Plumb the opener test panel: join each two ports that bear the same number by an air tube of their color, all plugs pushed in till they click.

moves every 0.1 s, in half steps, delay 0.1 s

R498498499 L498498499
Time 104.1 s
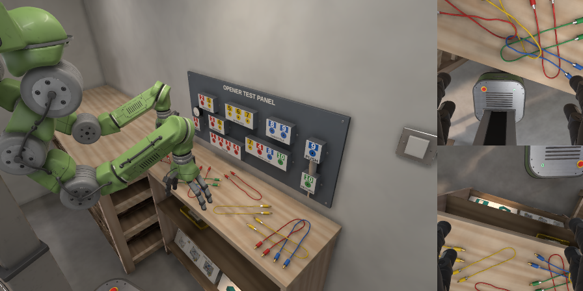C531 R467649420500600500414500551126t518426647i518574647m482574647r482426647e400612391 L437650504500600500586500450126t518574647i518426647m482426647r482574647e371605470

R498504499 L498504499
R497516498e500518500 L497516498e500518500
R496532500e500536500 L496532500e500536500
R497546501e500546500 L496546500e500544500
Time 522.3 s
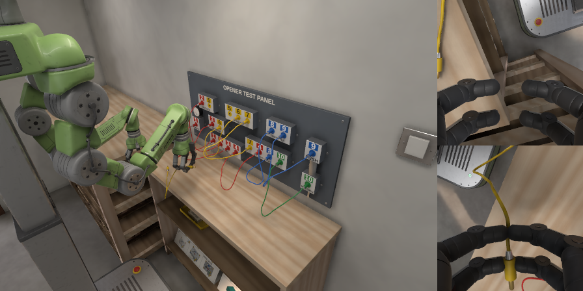C531 R458666480499600500541500591000t519491630i518505631m482511629r482488629e418629422 L393681525500600500407500464020t519518631i518482631m482482631r482518630e336634475

R538528448498512499500
R523514469498506499500
R511504486
hold
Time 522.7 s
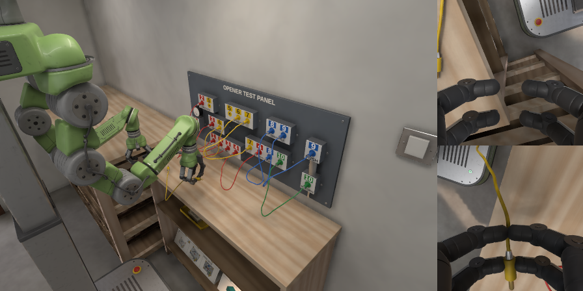C531 R465672471500600500548500587000t519491630i518505631m482511629r482488629e416633416 L393681525500600500407500464020t519518631i518482631m482482631r482518630e336634475

hold
hold
hold
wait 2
R499498502
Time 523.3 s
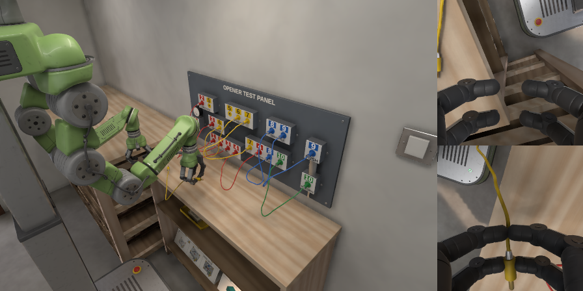C531 R465672471500600500548500588000t519491630i518505631m482511629r482488629e416633416 L393681525500600500407500464020t519518631i518482631m482482631r482518630e336634475

hold
hold
hold
L510502499t500502500i500498500m500498500r500502500
L523504497500502500500
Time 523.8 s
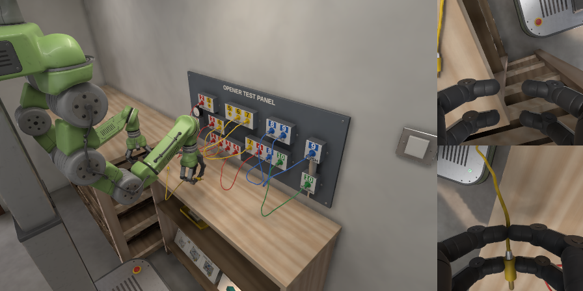C531 R465672471500600500548500588000t519491630i518505631m482511629r482488629e416633417 L393681525500600500407500464020t519518631i518482631m482482631r482518630e336634475

L544510493500506500500i500498500r500502500
R498500499 L562516493500512500500
L577520492500516500500
L584520491500518500500
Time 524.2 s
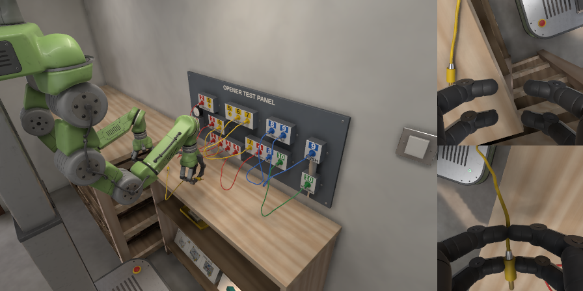C531 R465672471500600500548500588000t519491630i518505631m482511629r482488629e416633416 L402684524499600500405499468024t519520631i518480631m482480631r482520631e341635480

L581518489499518497500
L568516491499516497500
L551512493501512498500
L531506495501506498500
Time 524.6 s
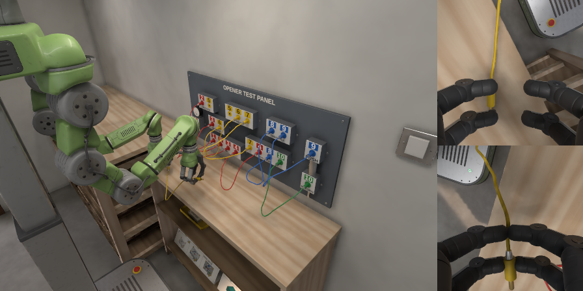C531 R465672471500600500548500588000t519491630i518505631m482511629r482488629e416633416 L419688522499600500402499481024t519520631i518480631m482480631r482520631e352636487

hold
L501500498
hold
hold
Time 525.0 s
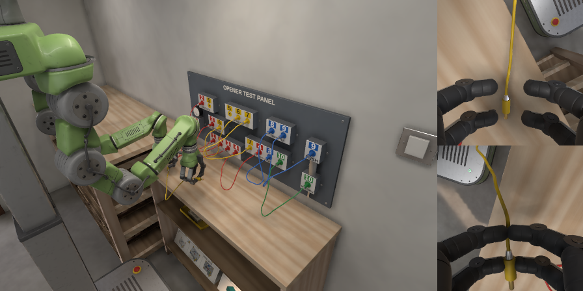C531 R465672471500600500548500588000t519491630i518505631m482511629r482488629e416633416 L424689522499600500401500483024t519520631i518480631m482480631r482520631e355636488

L498504503500502500500
L499512509
L500524516
L500536519
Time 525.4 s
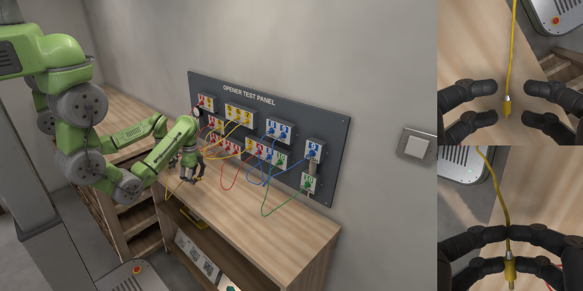C531 R465672471500600500548500588000t519491630i518505631m482511629r482488629e416633416 L424691523499600500401499484024t519520631i518480631m482480631r482520631e356636488

L498542515
L500540512
L500532504
L499520502
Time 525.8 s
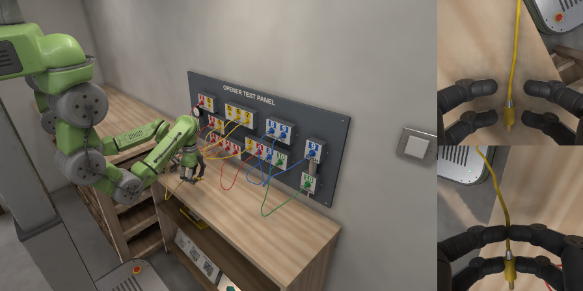C531 R465672471500600500548500588000t519491630i518505631m482511629r482488629e416633416 L424700526499600500401499484024t519520631i518480631m482480631r482520631e357637489

hold
L498500499
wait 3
L499500497t500496500i500503500m500503500r500497500
L500500496500498500500t500494500i500505500m500505500r500495500
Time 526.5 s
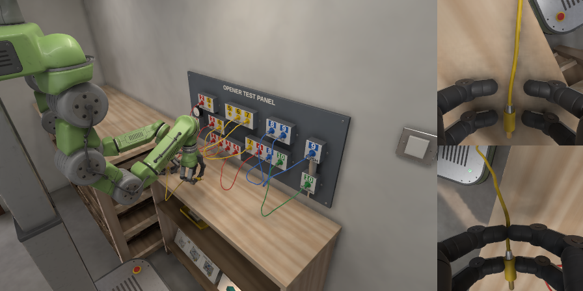C531 R465672471500600500548500588000t519491630i518505631m482511629r482488629e416633416 L424702527499600500401499484024t519520631i518480631m482480631r482520631e357637489

hold
Lt500496500i500505500m500505500r500495500
Li500505500m500505500r500495500
Lt500498500i500505500m500505500r500495500
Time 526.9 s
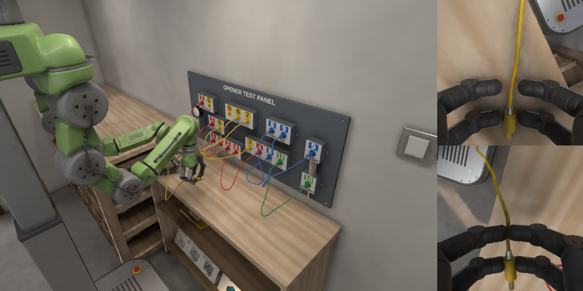C531 R465672471500600500548500588000t519491630i518505631m482511629r482488629e416633416 L424702526499600500401499483013t519514631i518485630m482485631r482515631e357637489

Lt500497500i500505500m500505500r500495500
Lt500497500i500505500m500499500r500500499
Lt500496500i500505500m500499500r500501500
L498500499t500496500i500505500
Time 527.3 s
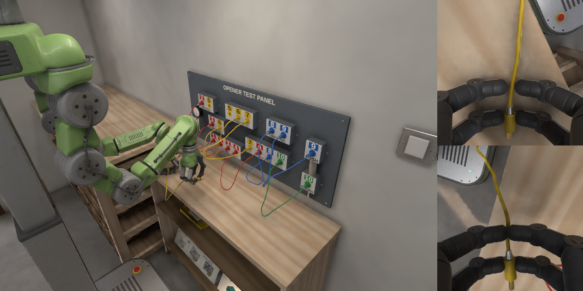C531 R465672471500600500548500588000t519491630i518505631m482511629r482488629e416633416 L424702526499600500401499483005t519511631i518490630m482487631r482513631e357637489

Lt500496500i500505500
Lt500496500i500505500
Lt500495499i500506499
Lt500498498i500504497m500504498r500496498
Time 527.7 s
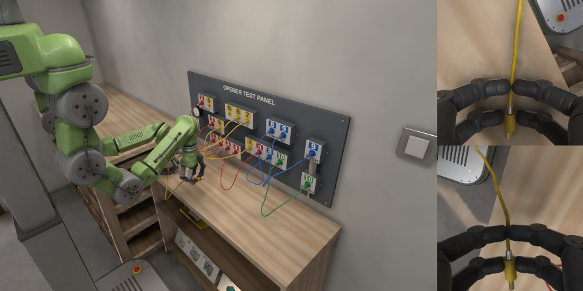C531 R465672471500600500548500588000t519491630i518505631m482511629r482488629e416633416 L424702526499600500401499483000t519509632i518493632m482486631r482514631e357637489

Lt500494495i500510493m500510495r500490495
Lt500490492i500516489m500516491r500484491
Lt500489493i500517489m500516491r500484491
hold
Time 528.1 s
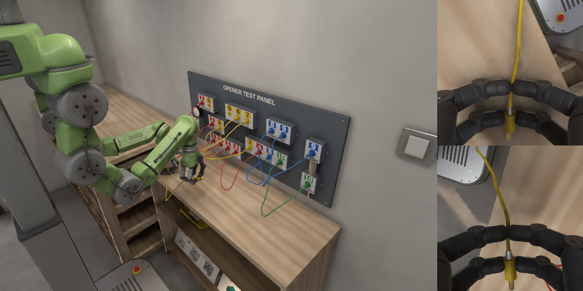C531 R465672471500600500548500588000t519491630i518505631m482511629r482488629e416633416 L424702526499600500401499483000t519508631i518494631m482488630r482512630e357637489

Li500515490
hold
hold
hold
R490496506500492500500 L497488498
